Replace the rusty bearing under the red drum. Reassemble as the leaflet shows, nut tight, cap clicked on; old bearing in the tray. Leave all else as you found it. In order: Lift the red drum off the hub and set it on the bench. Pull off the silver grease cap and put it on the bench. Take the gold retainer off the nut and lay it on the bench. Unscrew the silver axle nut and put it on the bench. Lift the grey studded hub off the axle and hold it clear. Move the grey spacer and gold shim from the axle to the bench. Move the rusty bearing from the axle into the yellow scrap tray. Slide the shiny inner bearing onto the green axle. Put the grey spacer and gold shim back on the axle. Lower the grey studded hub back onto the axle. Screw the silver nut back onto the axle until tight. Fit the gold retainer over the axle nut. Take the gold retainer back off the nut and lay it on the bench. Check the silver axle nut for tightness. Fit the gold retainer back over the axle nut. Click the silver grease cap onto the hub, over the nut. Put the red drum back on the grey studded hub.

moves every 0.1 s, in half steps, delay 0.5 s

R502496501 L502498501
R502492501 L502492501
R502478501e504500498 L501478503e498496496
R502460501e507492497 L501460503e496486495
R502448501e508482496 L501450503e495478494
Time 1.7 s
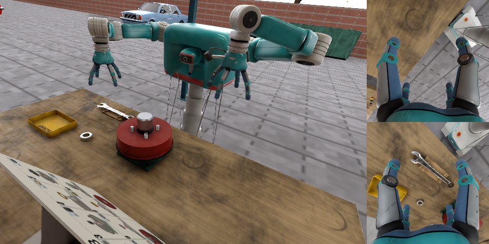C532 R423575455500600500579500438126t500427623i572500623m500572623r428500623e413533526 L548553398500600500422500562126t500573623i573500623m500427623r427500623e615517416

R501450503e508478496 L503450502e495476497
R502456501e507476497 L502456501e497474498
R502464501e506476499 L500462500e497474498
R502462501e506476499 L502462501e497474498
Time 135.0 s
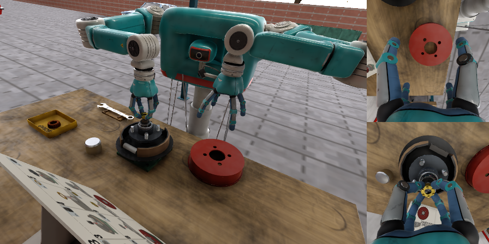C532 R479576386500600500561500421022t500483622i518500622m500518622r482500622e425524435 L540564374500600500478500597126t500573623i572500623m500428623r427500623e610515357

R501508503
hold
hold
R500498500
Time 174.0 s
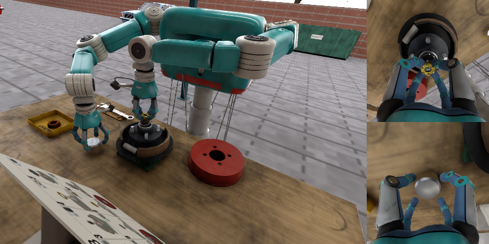C532 R432610383500600500505500400066t500460623i540500623m500540623r461500623e415544453 L479578386499600500415499553022t500518622i518500622m500482623r482500622e550520372

Rt500515493i477500490m500476489r523500490 Li486503493m499513494r515503492
Rt500525488i465500481m500464480r536500481 Li486503494r515503493
Rt500526487i464500480m500463479r536500480 Li486503494r515503493
Rr536500480 L502500501i486503494r515503493
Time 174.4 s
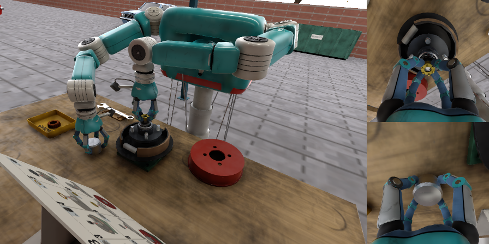C532 R432612383500600500505500400050t500469624i532500624m500532624r468500624e416545453 L479578386499600500415499553022t500518622i518500622m500482622r482500622e550520372

Rt500525488 L503504502i486504493r515503493
L503508502i486504493r515504493
L502510501i486504493r515504493
L502508501t500489495i486504493r515504493
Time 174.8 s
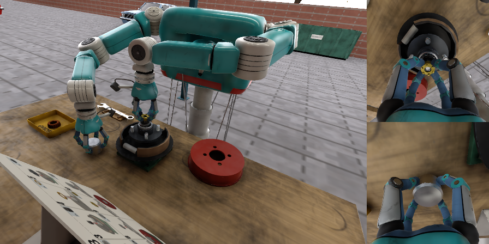C532 R432612383500600500505500400047t500470622i530500622m500531622r470500622e416545453 L479578386499600500415499553022t500518622i518500622m500482622r482500622e550520372

Li486504493r515504493
Lt500490495i486504493r515504492
Li486504493m499512495r515504493
Li486504493r515504493
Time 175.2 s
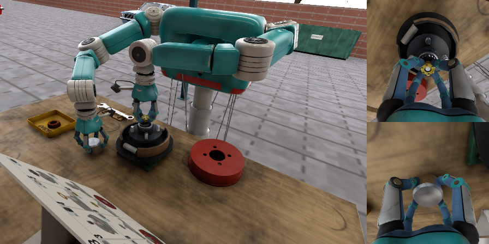C532 R432612383500600500505500400047t500470622i530500622m500531622r470500622e416545453 L479580386499600500415499553022t500518622i518500622m500482622r482500622e550521372

Lt500489495i486504493r515504493
Li486504493r515504493
Li486504493r515504493
Li486504493r515504493
Lt500494498i493502497m500506498r508502497
Lt500500499i499500500m500501500r501500500
Lt500501500i501500500m500499500r499500500
Lt500502500i502500500m500497500r497500500
Lt500503500i503500500m500496500r496500500
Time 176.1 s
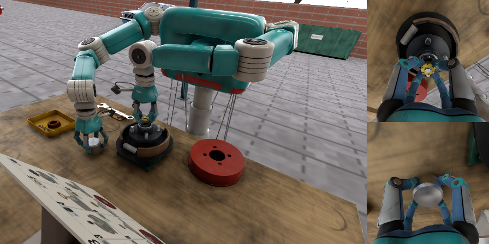C532 R432612383500600500505500400047t500470622i530500622m500531622r470500622e416545453 L479581386499600500415499553022t500518622i518500622m500482622r482500622e550522372

L501498503t500506500i506500500m500492500r493500500
Lt500506500i506500500r493500500
hold
hold
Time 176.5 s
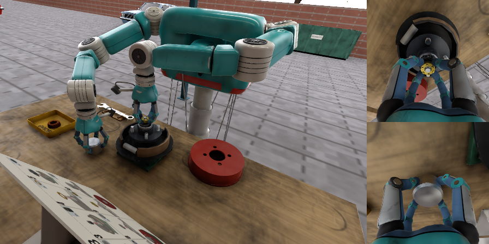C532 R432612383500600500505500400047t500470622i530500622m500531622r470500622e416545453 L479581386499600500415499553026t500521622i520500623m500481623r481500623e550522372

Lt500501501r499500501
Li501500501
Lm500499500
hold
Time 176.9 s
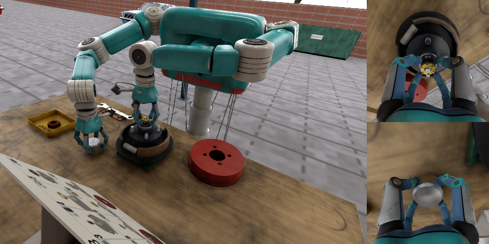C532 R432612383500600500505500400047t500470622i530500622m500531622r470500622e416545453 L479581386499600500415499553040t500527622i527500623m500473623r473500623e550522372

hold
R502480501500504500500 L502480501500504500500t500508500i508500500m500492500r492500500
R502458501500508500500 L503462499500510500500t500516500i516500500m500484500r483500500
R509430501500516500500 L513440499500520500500t500515500i516500500m500484501
R518410503500524500500 L528430498500528500500t500500499i501500499m500499500r498500499
R537404503500526500500e488460492 L558446489500532500500t500503500i504500500m500496500r496500500
R555412504500528500500 L586472484500532500500t500511500i511500500m500489500r489500500
R573424504500528500500 L600488482500532500500t500521500i521500500m500479500r479500500
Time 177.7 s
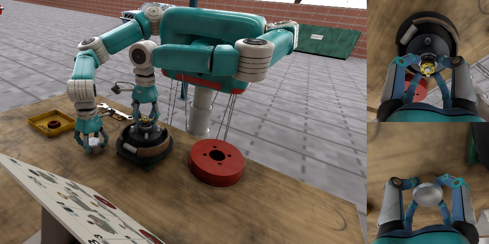C532 R432608383500600500502500400047t500470622i530500622m500531622r470500622e415543453 L479577385499600500417499556056t500535624i534500624m500466623r466500624e550520372

R586434506500526500500 L603490481501532498500t500526499i526500499m500474499r474500499e595504461
R589442508500526500500 L602492483501530498500t500520500i523500499m500478499r477500499
R593446506500524500500 L602492483501530498500t500513500m500486499
R596448506500524500500e532474457 L602492483500532500500t500505500
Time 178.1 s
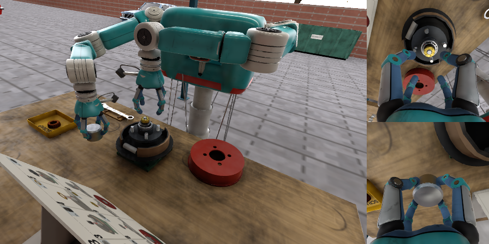C532 R437591384500600500486500401047t500470622i530500622m500531622r470500622e413536452 L488567384499600500429499571069t500541623i541500624m500459624r459500623e561514365

R595450507500524500500e532462457 L600492482500530500500r499500500
R586464509501524498500e538476459 L597490482500530500500
R578482508501522498500e536482466 L592490483501528498500
R547520506500514500500e520490482 L571494489499522497500
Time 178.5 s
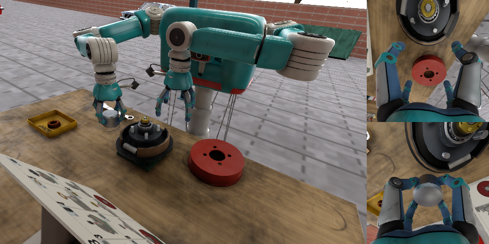C532 R458577385500600500465500406047t500470622i530500622m500531622r470500622e418533445 L513565379499600500450499587126t500571624i572500623m500429623r428500623e582514357

R518548503e507510497 L546494493498514499500
R501548503 L521496498
R499534502 L506496499501502498500
R500524500 L502498501
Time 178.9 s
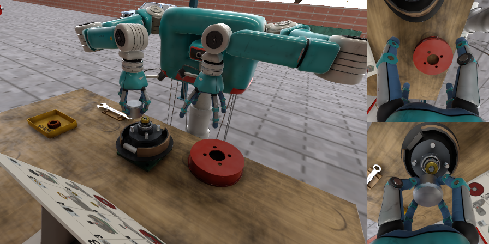C532 R477570386500600500449500414047t500470622i530500622m500531622r470500622e425527436 L534564375499600500471499596126t500573623i573500623m500427623r427500623e604512356

R502520501
R499518502
R499516502
hold
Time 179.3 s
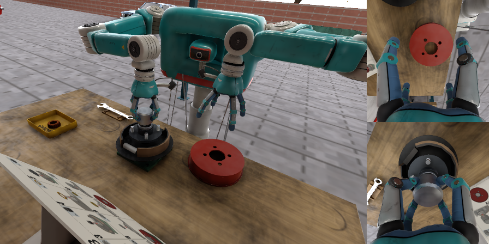C532 R479578386500600500447500415047t500470622i530500622m500531622r470500622e426530436 L540564374499600500478500597126t500573623i573500623m500427623r427500623e611511357

R497514501
hold
hold
hold
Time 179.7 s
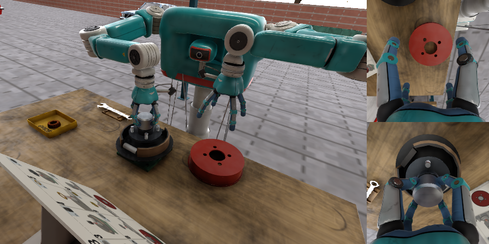C532 R479582386500600500448500415047t500470622i530500622m500530622r470500622e427532436 L540564374500600500478500598126t500573623i573500623m500427623r427500623e610511357

hold
L498498496
Rm499464481
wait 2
R497506501
R497502501
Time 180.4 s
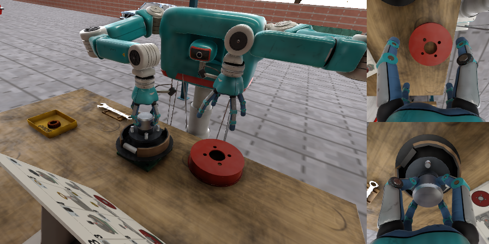C532 R479582386500600500448500415047t500470622i530500622m500530622r470500622e427532436 L540564374500600500478500598126t500573623i573500623m500427623r427500623e610511357

R497496501
R497492501
R497490501
hold
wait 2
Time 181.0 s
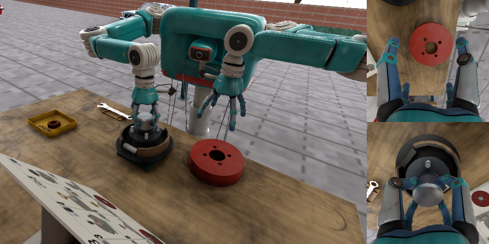C532 R479582386500600500448500415047t500470622i530500622m500530622r470500622e427532436 L540564373500600500478500598126t500573623i573500623m500427623r427500623e610512357

R501496503
hold
hold
hold
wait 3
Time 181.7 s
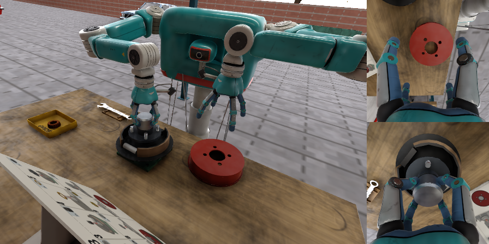C532 R479582386500600500447500415047t500470622i530500622m500531622r470500622e426532436 L540564373500600500478500598126t500573623i573500623m500427623r427500623e610511357

hold
Rt500518493i473499488m499473488r527499488
Rt500505499i492500498m500491498r509500498
Rt500499500i501500500m500501500r499500500
R501498503t500498500i502500500m500502500r498500500
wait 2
R502494501498502499500t500495500i505500500m500505500r496500500
R502476501495508494500t500494500i507500500m500507500r494500500
R501452503489516488500m500506500 L502498501501500503500t500505497i505500497m500495497r495500497
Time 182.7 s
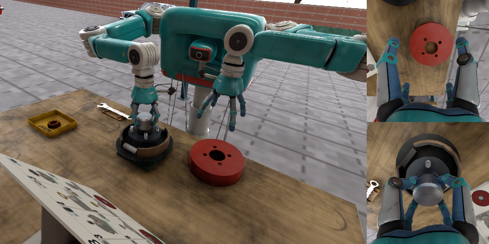C532 R479582386500600500447500415053t500467622i533500623m500533623r467500623e426532436 L540564373500600500478500598126t500573623i573500623m500427623r427500623e610511357

R502428504483530476500i503500500m500503500 L511500495506502509500t500513492i513500492m500487492r487500492
R512418504477540467500t500495501i505500501m500505501r494500501 L522504489515506517500t500521485i521500486m500478486r479500486
R539432507476544461500t500487501i513500501m500512500r486500501 L536510479528510529500t500524482i526500480m500473480r474500480
R566456510478544458500t500479500i520500500m500520500r479500500 L547516471536512540500t500519484i521500482m500479482r479500482
R588480510480542455500t500475500i525500500m500525500r475500500 L551518465538512543500
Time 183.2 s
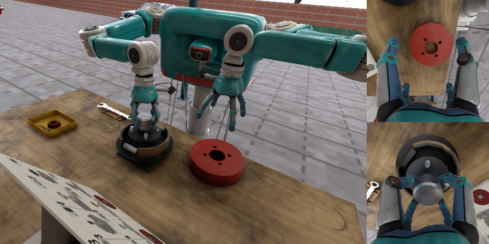C532 R479577386504600496442499418063t500462622i539500623m500539623r463500622e424531438 L540564373499600500478499598126t500574623i574500623m500427623r426500623e611512357

R601496512483540451500t500476498i527500497m500527497r473500497 L551518465537512545500t500504495
R605504514487538449500t500476493i527500491m500527491r473500491 L548518465535510548500t500502498
R605506514488536448500t500475487i527500486m500527486r473500486 L546520469535510548500
R600512514487530445500t500473482i528500480m500528480r472500480 L540524474535508548500
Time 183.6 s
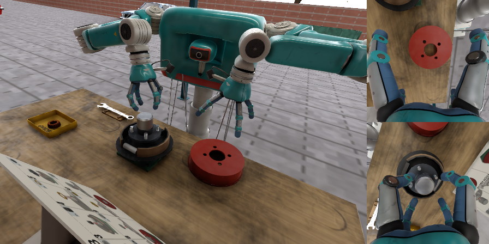C532 R485564387524594477423504437080t500453623i547500624m500546624r453500624e418534444 L545566370484597516485482597126t500598607i598500607m500402607r402500607e629516363

R591522512484526443500t500479484i522500482m500522482r478500482 L531530480537506548500
R575538511478518441500t500487487e553622588 L521536488539504546500
R558552508472512442500e547614615 L512540494539502546500
R534568507467506446500e539594629 L504542501540500545500
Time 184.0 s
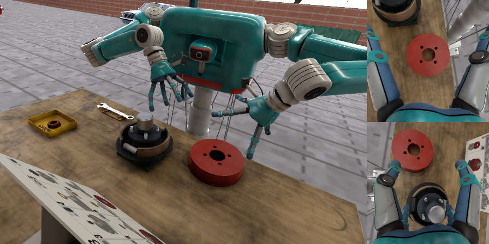C532 R510563389548575454413532462126t500417617i583500617m500583617r417500617e426551446 L556570362453575546507451587126t500604601i602500602m500397602r398500603e644522372

R520572506464502451500t500496496e534570619 L501540503538500541500
R507560505469502464500e520536577 L499530502530500531500
R499540502477502477500e503512534 L499520502520500521500
R499518502488500489500t500498497
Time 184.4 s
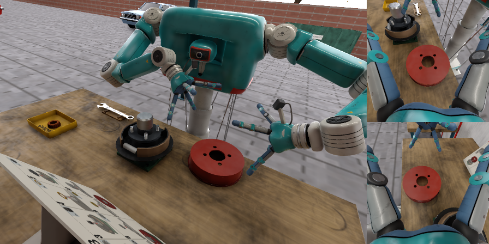C532 R526571390566541437429562467126t500399603i604500601m500604600r397500601e437576463 L561577359434539564530435570126t500604600i602500602m500397602r398500603e644538376

hold
L502496501500500500500
hold
hold
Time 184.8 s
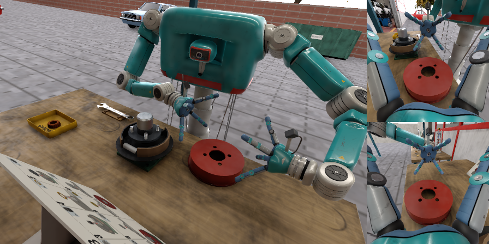C532 R529583390571507430447571453126t500396601i604500600m500604600r397500601e442585481 L561583359428506569546430554126t500604600i603500602m500397602r398500603e637552378

hold
hold
hold
R500498500 L501498503
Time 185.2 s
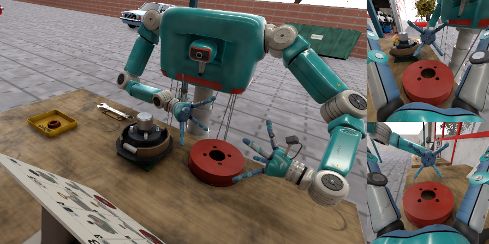C532 R529584390572505430448571452126t500396601i604500600m500604600r397500601e442585481 L561584359428505569547430554126t500605600i603500602m500397602r398500603e636553378

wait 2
R502500501 L501500503
R504514498 L497512505
R508530491 L490530510
R516550484 L482550519
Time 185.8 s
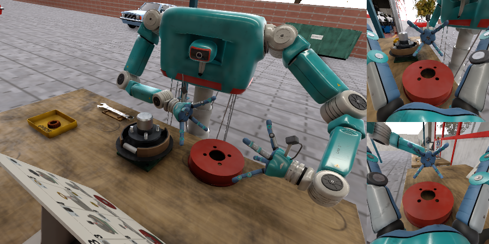C532 R529584390572506430448570452126t500396601i604500600m500604600r397500601e442585481 L561584359428505569547430554126t500605599i603500602m500397602r398500603e636553378

R523560477 L475558526501502498500
R531538470 L468538532
R536512466 L464512534
R532500471500500500500 L468498532e504502505
R523498477r499500499 L473496528e503500502
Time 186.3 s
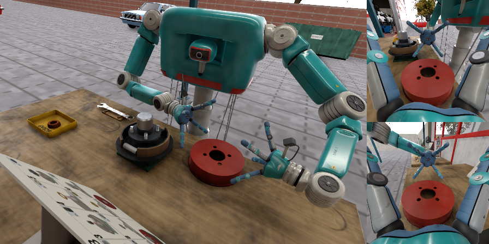C532 R530588389572505430448570452126t500396601i604500600m500604600r396500601e443585479 L559589361428505569547430553126t500605599i603500601m500397602r398500603e634557379

R521494480m500501499 L477496526
hold
hold
R517492485
